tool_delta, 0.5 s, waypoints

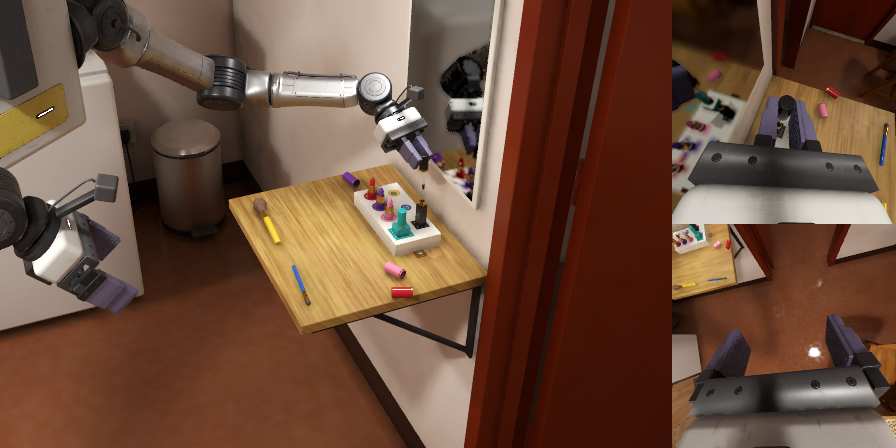R -270 697 866, 62 74 28, 37 4 -93, 94. L 181 982 1597, 53 48 -70, -82 8 -57, 17. Base. Camera 2016, 0 58 81, 100 -1 0

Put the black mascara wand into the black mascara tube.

R500500500 L484499509501502490497 B500500500
